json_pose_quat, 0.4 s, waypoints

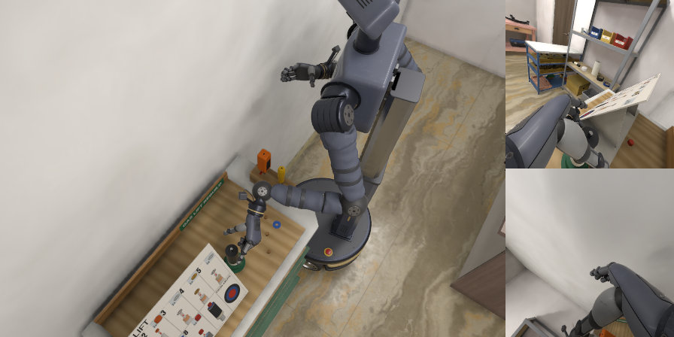R 265 -58 379, -5 96 28, 99 1 15, 96, tips 15 -12 123, 21 106 124, 4 106 125, -13 107 122, -28 104 102. L 253 600 196, 53 60 -59, 74 -67 -1, 71, tips 15 12 123, 15 -106 124, 6 -43 76, -10 -41 66, -21 -39 59. Camera -21 972 1500, 22 -46 -86, -92 -40 -2
{"right": {"position": [0.265, -0.058, 0.379], "rotation": [0.535, -0.380, -0.465, -0.594], "gripper": 0.096, "thumb": [0.015, -0.012, 0.123], "index": [0.021, 0.106, 0.124], "middle": [0.004, 0.106, 0.125], "ring": [-0.013, 0.107, 0.122], "little": [-0.028, 0.104, 0.102]}, "left": {"position": [0.253, 0.600, 0.196], "rotation": [0.189, -0.816, -0.362, -0.409], "gripper": 0.071, "thumb": [0.015, 0.012, 0.123], "index": [0.015, -0.106, 0.124], "middle": [0.006, -0.043, 0.076], "ring": [-0.010, -0.041, 0.066], "little": [-0.021, -0.039, 0.059]}}

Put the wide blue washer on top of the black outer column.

{"left": {"position": [0.250, 0.593, 0.203], "gripper": 0.050, "thumb": [0.015, -0.005, 0.123], "index": [0.015, -0.093, 0.125], "middle": [0.006, -0.043, 0.075], "little": [-0.021, -0.039, 0.060]}}
